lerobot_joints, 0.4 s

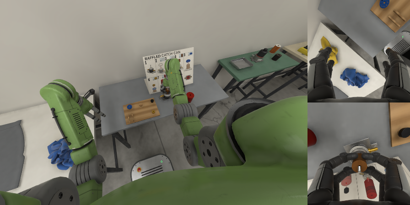R joints 10 9 54 41 132 131 48, 572 -287 66, 0 0 -100, 28 96 0, 6, tips 19 -8 131, 18 14 131, -18 9 132, -18 -7 132. L joints 5 -28 84 74 117 152 149, 483 235 196, 26 3 -97, -76 -61 -22, 126, tips 18 74 147, 18 -74 147, -18 -74 147, -18 74 147. Torso joints 753. Base. Head -17 57. Camera 100 -21 736, 51 -16 -84, -30 -95 0
{"right_j1.pos": 10.4, "right_j2.pos": 9.1, "right_j3.pos": 54.0, "right_j4.pos": 41.0, "right_j5.pos": 132.5, "right_j6.pos": 130.9, "right_j7.pos": 48.1, "right_grip.pos": 5, "right_thumb_x.pos": 19.3, "right_thumb_y.pos": -8.4, "right_thumb_z.pos": 131.2, "right_index_x.pos": 18.4, "right_index_y.pos": 14.1, "right_index_z.pos": 130.9, "right_middle_x.pos": -18.4, "right_middle_y.pos": 8.6, "right_middle_z.pos": 132.3, "right_ring_x.pos": -18.4, "right_ring_y.pos": -6.8, "right_ring_z.pos": 131.8, "left_j1.pos": 5.3, "left_j2.pos": -28.4, "left_j3.pos": 83.6, "left_j4.pos": 74.1, "left_j5.pos": 116.6, "left_j6.pos": 151.7, "left_j7.pos": 149.3, "left_grip.pos": 100, "left_thumb_x.pos": 18.4, "left_thumb_y.pos": 74.0, "left_thumb_z.pos": 146.6, "left_index_x.pos": 18.4, "left_index_y.pos": -74.1, "left_index_z.pos": 146.5, "left_middle_x.pos": -18.4, "left_middle_y.pos": -74.1, "left_middle_z.pos": 146.5, "left_ring_x.pos": -18.4, "left_ring_y.pos": 74.1, "left_ring_z.pos": 146.5, "t1.pos": 753.0, "forward.pos": 0.0, "left.pos": 0.0, "turn_left.pos": 0.0, "pan.pos": -17.5, "tilt.pos": 57.4}

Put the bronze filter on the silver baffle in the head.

{"right_j1.pos": 10.4, "right_j2.pos": 9.1, "right_j3.pos": 54.1, "right_j4.pos": 41.0, "right_j5.pos": 132.4, "right_j6.pos": 130.9, "right_j7.pos": 48.1, "right_grip.pos": 14, "right_thumb_x.pos": 18.2, "right_thumb_y.pos": -16.5, "right_thumb_z.pos": 130.2, "right_index_x.pos": 18.4, "right_index_y.pos": 17.7, "right_index_z.pos": 130.4, "right_middle_x.pos": -18.4, "right_middle_y.pos": 17.7, "right_middle_z.pos": 130.8, "right_ring_x.pos": -18.4, "right_ring_y.pos": -18.1, "right_ring_z.pos": 130.3, "left_j1.pos": 5.3, "left_j2.pos": -28.4, "left_j3.pos": 83.6, "left_j4.pos": 74.2, "left_j5.pos": 116.6, "left_j6.pos": 151.7, "left_j7.pos": 149.3, "left_grip.pos": 100, "left_thumb_x.pos": 18.4, "left_thumb_y.pos": 74.0, "left_thumb_z.pos": 146.6, "left_index_x.pos": 18.4, "left_index_y.pos": -74.1, "left_index_z.pos": 146.5, "left_middle_x.pos": -18.4, "left_middle_y.pos": -74.1, "left_middle_z.pos": 146.5, "left_ring_x.pos": -18.4, "left_ring_y.pos": 74.1, "left_ring_z.pos": 146.5, "t1.pos": 753.0, "forward.pos": 0.0, "left.pos": 0.0, "turn_left.pos": 0.0, "pan.pos": -17.5, "tilt.pos": 57.4}
